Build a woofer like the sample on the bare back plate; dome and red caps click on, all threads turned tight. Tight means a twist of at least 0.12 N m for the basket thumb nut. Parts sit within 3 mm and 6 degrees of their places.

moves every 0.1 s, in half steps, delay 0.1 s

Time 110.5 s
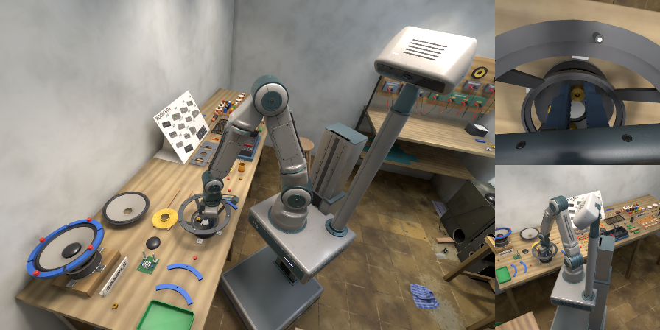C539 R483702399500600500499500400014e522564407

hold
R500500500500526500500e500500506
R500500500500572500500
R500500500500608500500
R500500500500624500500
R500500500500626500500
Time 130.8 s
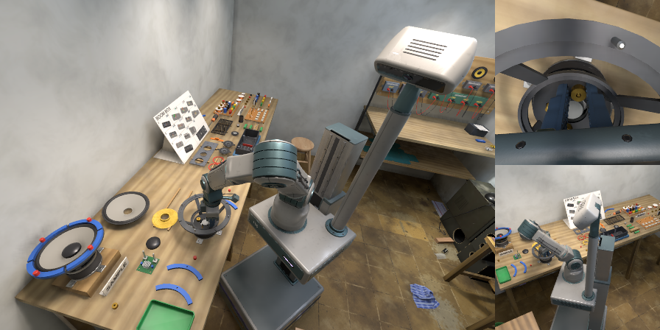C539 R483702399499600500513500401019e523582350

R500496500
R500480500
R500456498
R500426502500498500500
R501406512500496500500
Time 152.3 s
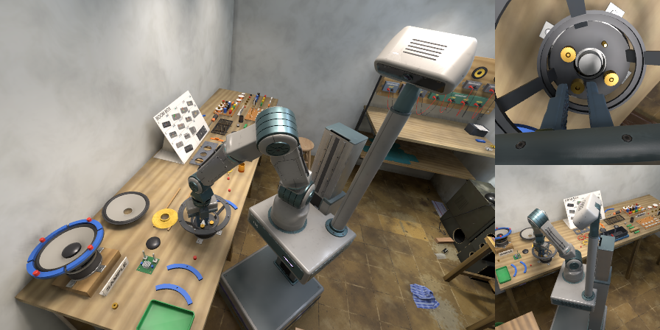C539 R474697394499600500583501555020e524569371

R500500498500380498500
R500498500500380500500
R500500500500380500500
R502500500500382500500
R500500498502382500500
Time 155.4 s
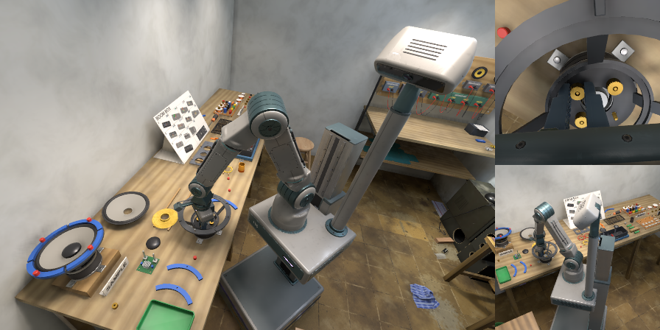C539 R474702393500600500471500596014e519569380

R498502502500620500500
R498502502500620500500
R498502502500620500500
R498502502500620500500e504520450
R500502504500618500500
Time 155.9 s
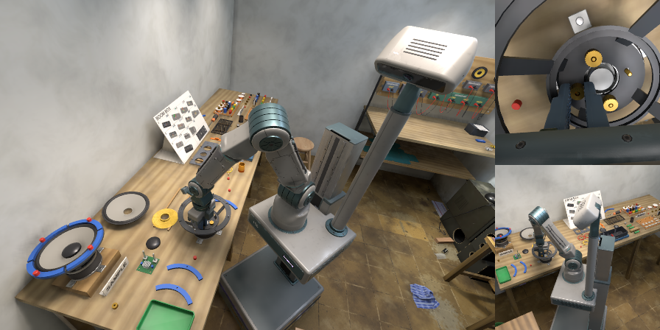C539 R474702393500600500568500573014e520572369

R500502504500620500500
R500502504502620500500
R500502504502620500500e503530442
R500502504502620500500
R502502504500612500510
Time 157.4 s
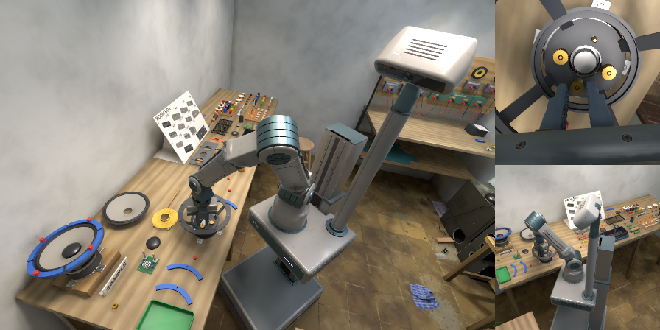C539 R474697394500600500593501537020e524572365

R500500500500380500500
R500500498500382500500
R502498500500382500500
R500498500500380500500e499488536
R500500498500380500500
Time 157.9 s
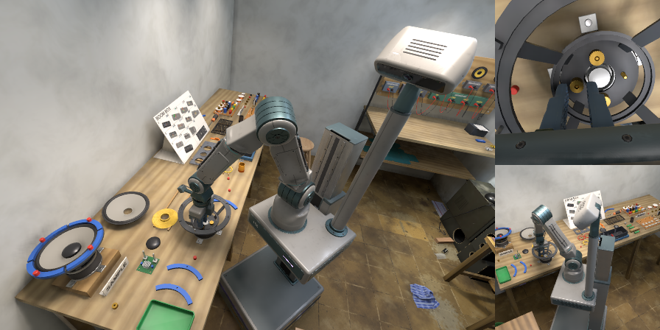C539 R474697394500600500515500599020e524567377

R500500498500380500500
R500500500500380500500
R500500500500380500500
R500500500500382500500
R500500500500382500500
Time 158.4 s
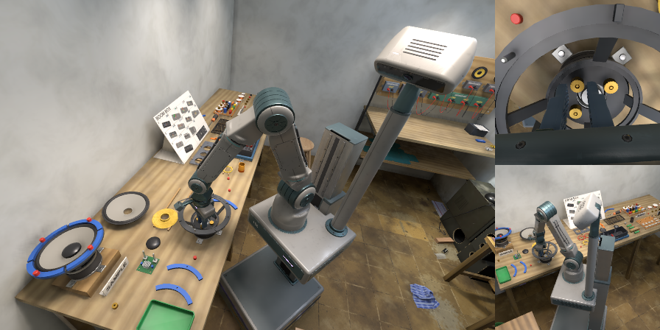C539 R474697393500600500422500563020e523566386

R500500500500380502500
R502502500500388502500
R502518500500426500500
R500532500
R500528500
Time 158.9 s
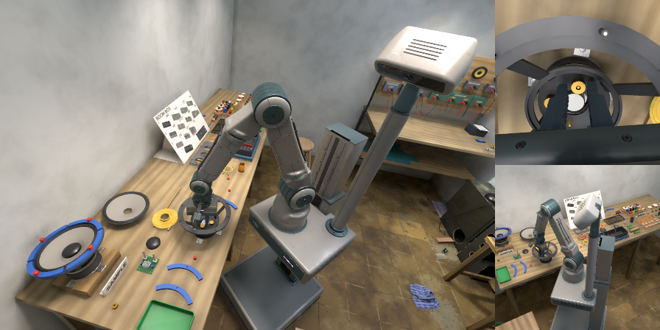C539 R475700394500600500400500493020e519566392

hold
hold
R500500500
hold
hold
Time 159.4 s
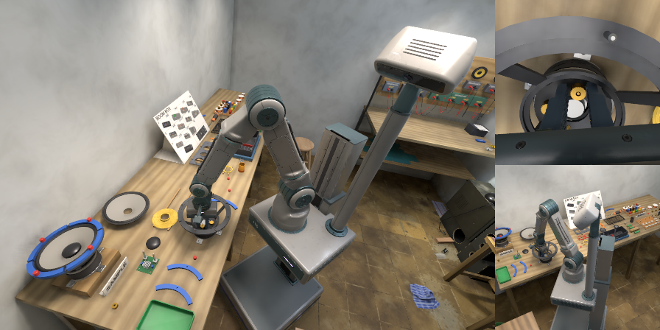C539 R475702394500600500400500494020e518567392

R500500500500500500479
hold
hold
hold
R502500500500508500500e503500488
R500500500500546500500
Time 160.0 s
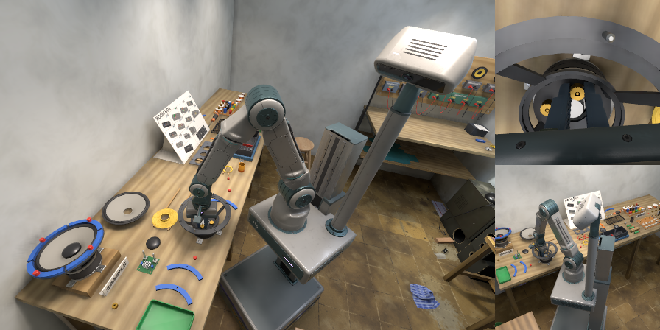C539 R474702394500600500400500495014e518567391

R500500500500588500500
R500500500500614500500
R500500500500620500500
R500500500500620500500
R500500500500620500500
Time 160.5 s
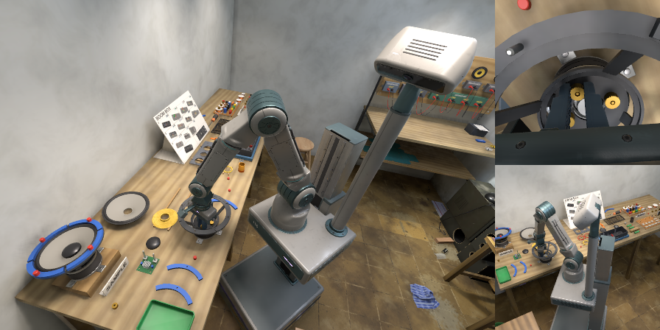C539 R474702394500600500435500576014e519568383

R500500500500618500500
R500500502500620500500e502512454
R500500502500620500500
R500500502500620500500
R500500502500618500500
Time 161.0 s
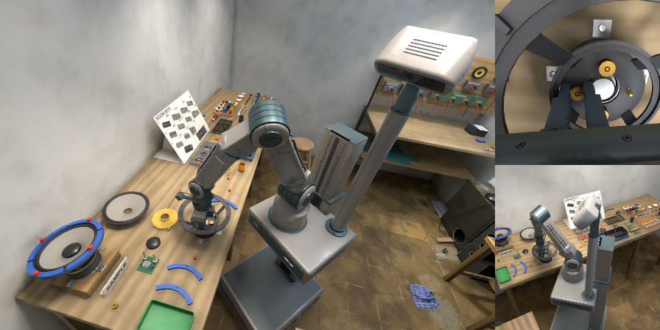C539 R474702393500600500533500595014e520571372

R500500502500620500500
R500500504500620500500e502526446
R500500504500620500500
R500500504500620500500
R500500504500620500500
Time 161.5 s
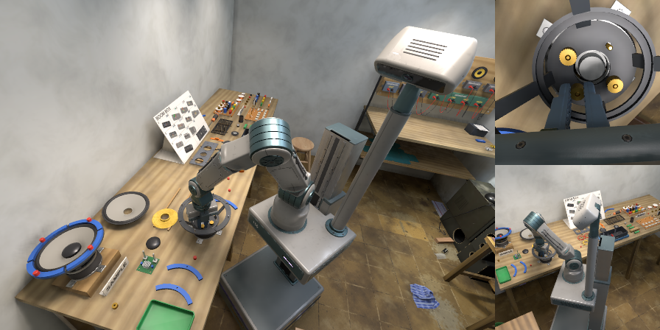C539 R474702393500600499598500520014e521576360

R500502504502620500500
R502502504502612500510e502538446
R502500504502574500506
R502498502500522500500
R500482500500458500500
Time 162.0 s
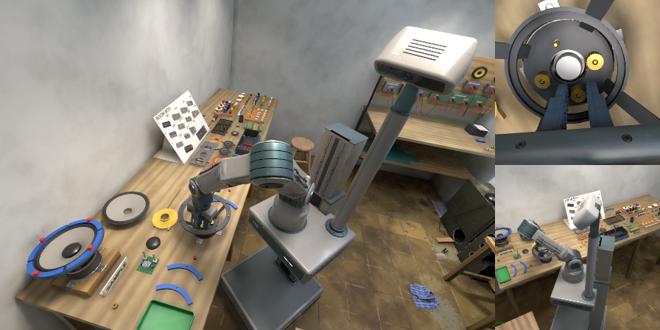C539 R474702394499600500586500449020e522582351

R500468500500410500500
R500472500500384500500
R500488500500380498500e506466553
R498498500502380498500e498474548
R498500498500380500500
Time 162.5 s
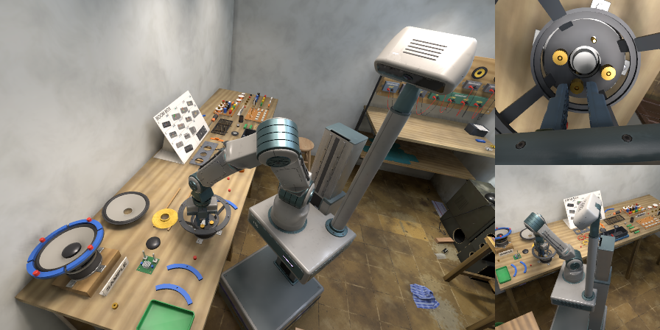C539 R474697394500600500593500537020e524573363

R500498500500380500500
R500500500500382500500e498482546
R500500498500380500500
R500500498500380500500
R500498500500380500500
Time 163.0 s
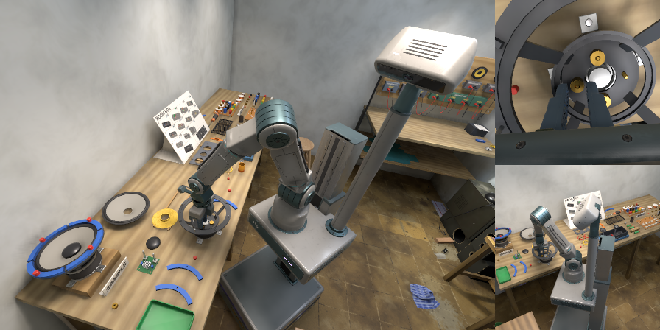C539 R474697394500600500515500599020e524568375

R500500500500382500500
R502500500500380500500
R500500500500380500500e498494530
R500500500500380500500
R500500498500382500500
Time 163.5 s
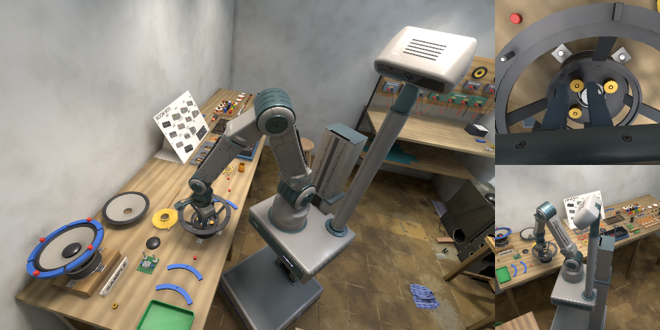C539 R474697393500600500422500563020e523566385

R500498500500382500500
R500502502500388500500
R500518500500426500500
R500534500500470500500
R502528500
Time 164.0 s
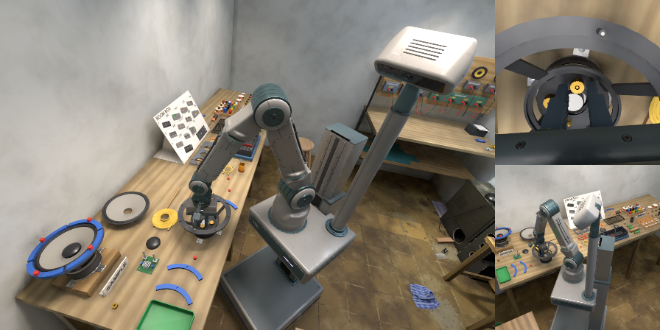C539 R474700394500600500400500493020e520566390

R500512500
hold
R500500500
hold
R502500500500500500480
hold
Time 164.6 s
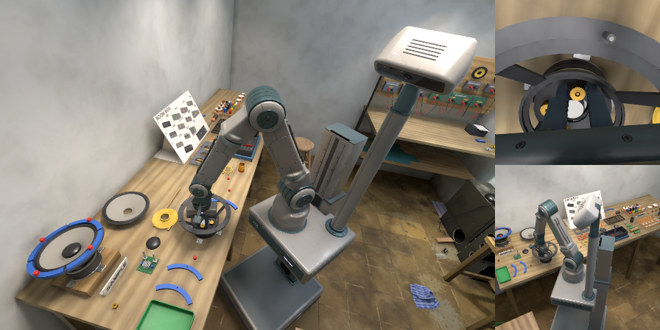C539 R475702394500600500400500494020e518567390

R500500500
hold
R502500500500524500500
R500500500500568500500
R500500500500604500500
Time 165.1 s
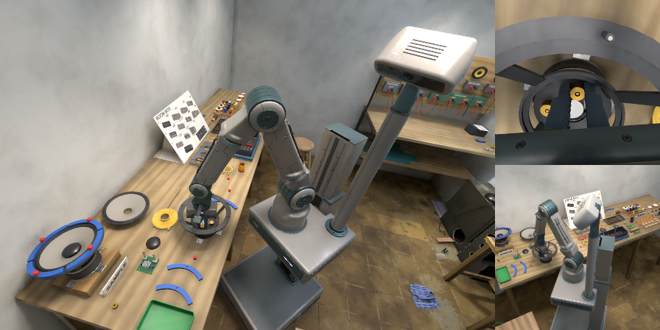C539 R474702394500600500400500504015e518567389

R500500500500618500500e504506456
R500500500500620500500
R500500500500620500500
R500500500500620500500
R500500500500620500500
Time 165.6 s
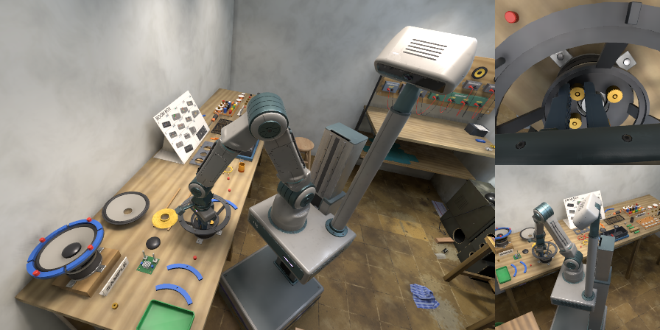C539 R474702393500600500452500587015e519569379

R500500502500620500500
R500500502500620500500e502518452
R500500502500620500500
R500500502500620500500
R500500504500620500500
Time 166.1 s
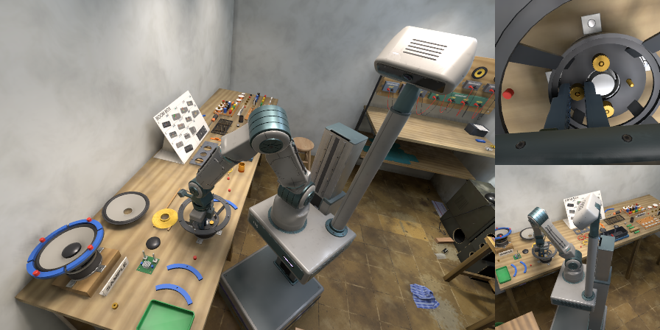C539 R474702393500600500551500586015e520573367

R500500504500620500500e502528448
R500500504500620500500
R500500504500620500500
R500500504500620500500
R502500504502620500500e503538444
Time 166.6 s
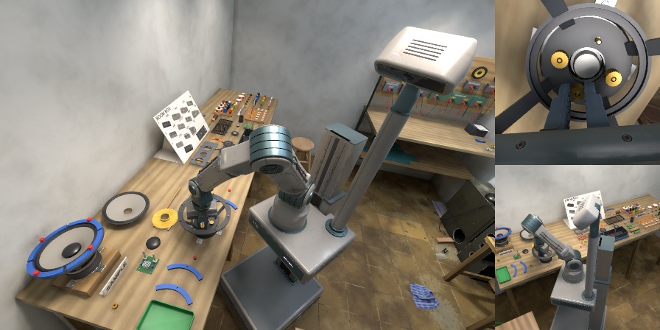C539 R474702393500600499600500499015e521580355

R502500504502594500510
R502500504502550500505
R502502504
R500502502
R500490500500474498500
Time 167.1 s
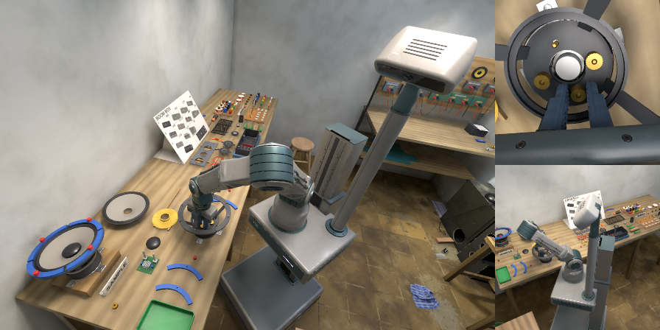C539 R474702394499600500585500448020e521584349

R500472500500430500500
R500466500500396500500e522454546
R500480498500382500500e514458551
R498494498500380500500e504468552
R498500500500380500500
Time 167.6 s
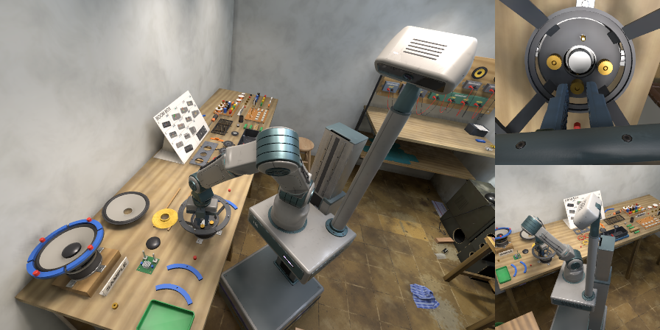C539 R474697394500600500599500517020e524575360

R500498502500380500500
R500500498500380500500
R500500498500380500500
R500500500500380500500
R500498500502380500500
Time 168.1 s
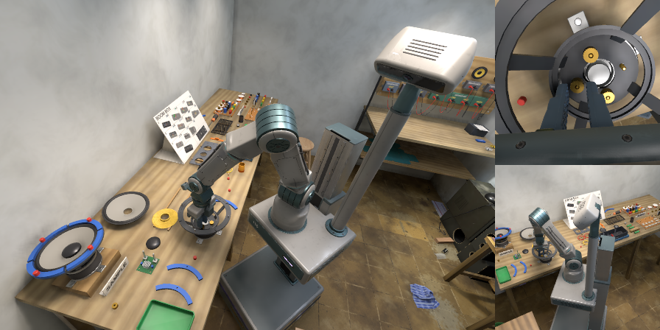C539 R474697394500600500535501594020e524569374

R500500500502380500500e497488534
R500500498500382500500
R502500498500382498500
R500500500500380500500
R500500500500380500500
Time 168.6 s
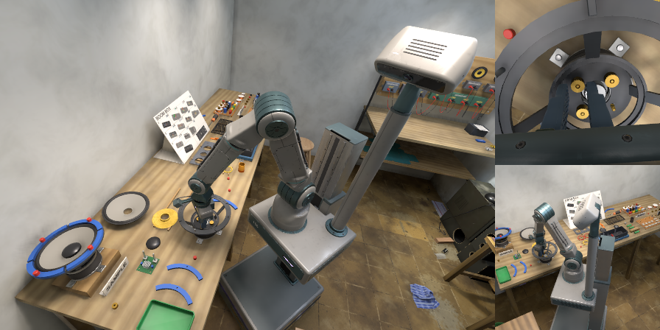C539 R474697393500600500437500578020e523566383

R502500500500380500500
R500498500500380500500e500496528
R500510500500406500500
R500528500500450500500
R500534500
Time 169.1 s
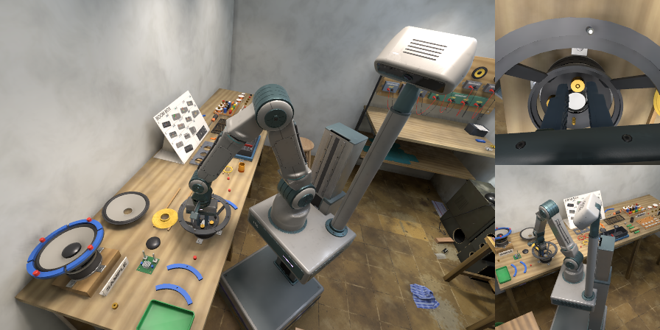C539 R474698393500600500400500496020e520566389

R500520500
hold
hold
hold
R500500500500500500480
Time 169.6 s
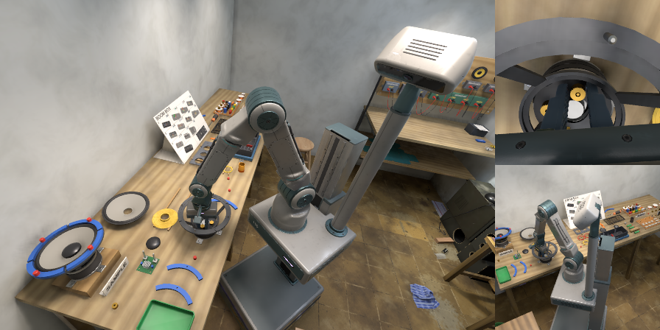C539 R474702393500600500400500494020e518567389

hold
hold
hold
R502500500500506500500
R502500500500538500500
R500500500500574500500
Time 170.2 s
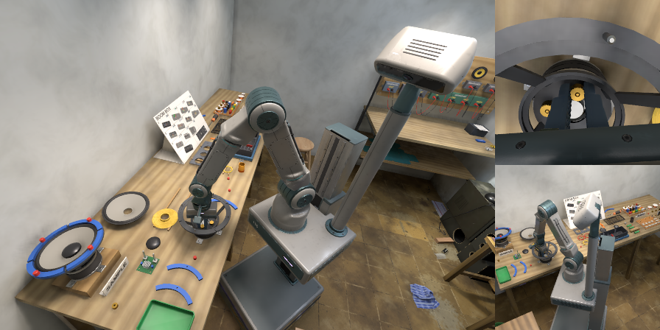C539 R474702393500600500400500497014e518567388

R500500500500596500500
R500500500500602500500
R500500500500600500500e503508462
R500500502500600500500
R500500502500600500500
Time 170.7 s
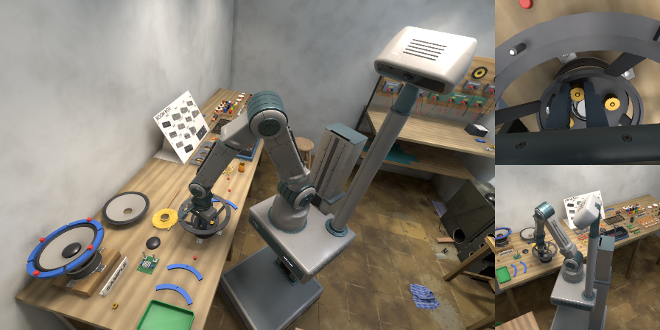C539 R474702393500600500430500571014e519569380

R500500502500600500500
R500500502500600500500
R500500502500600500500
R500500502500594500500e501514460
R500500502500588500500
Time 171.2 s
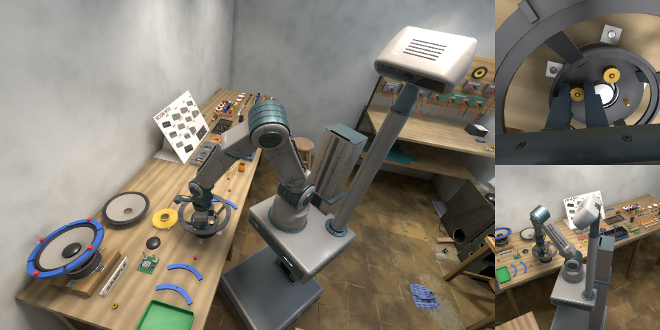C539 R474702393500600500509500600014e520571372

R500500502500586500500
R500500502500586500500
R500500502500584500500
R500500502500584500500e501520460
R500500502500584500500
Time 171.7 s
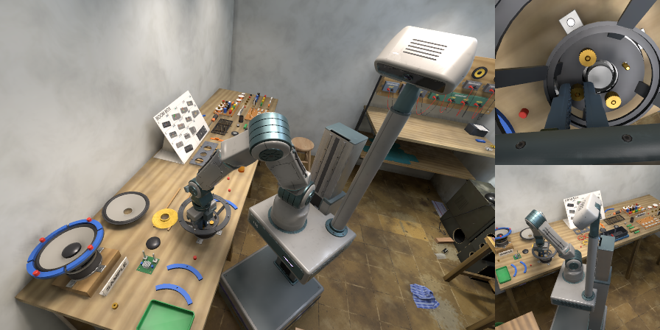C539 R474702393500600500574500567014e520575363

R500500504500586500500
R500500504500586500500
R500500504500584500500
R500500504502584500500e503528458
R500500504502586500500
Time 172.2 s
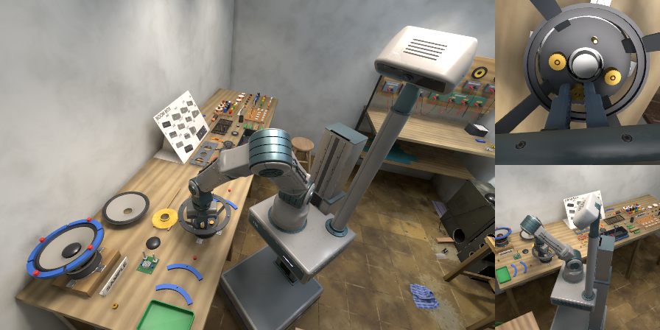C539 R474702393500600499600500499014e521580354

R502500504502586500500
R502502504500582500500
R502502504500564500500e500524472
R500500500500482500500
hold
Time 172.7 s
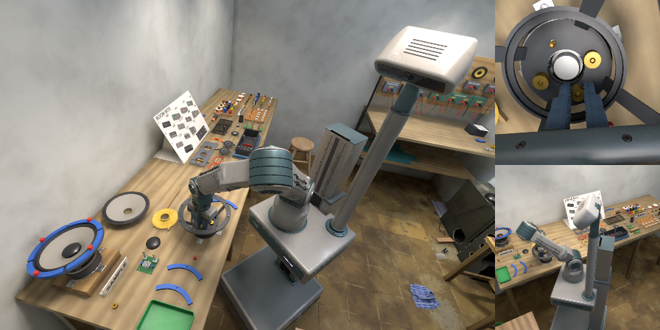C539 R474702393500600499581500441014e521585348

hold
hold
hold
R500500502500498500510
R500500502500498500505
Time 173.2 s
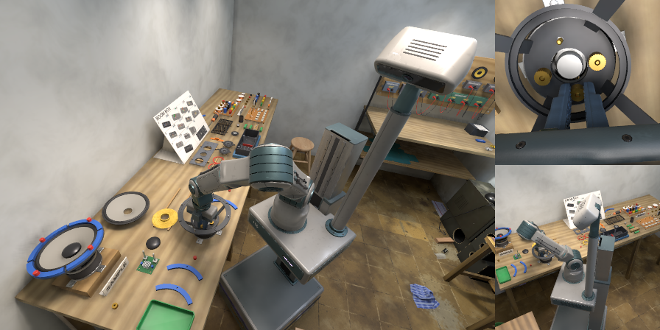C539 R474702393500600499590500457014e521584349

hold
hold
R500498498
R500496500
R500486500
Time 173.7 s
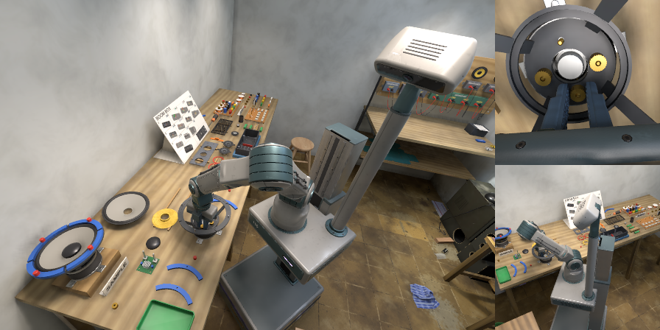C539 R474702393500600499591500457019e521584349

R500464500
R500438498
R496412496500498500500
R487404485500490500511
R467420459500470500500
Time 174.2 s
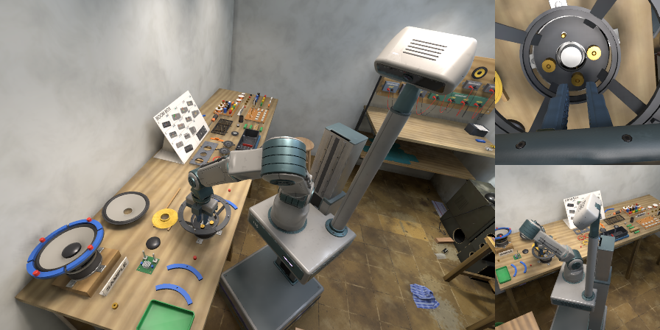C539 R474688393499600499591500458019e533576351

R447448436502452500500
R432478418502438498500e491512485
R429496412500434498500e473522484
R427506412500430500500e463524487
R427508412498428500500e461524489
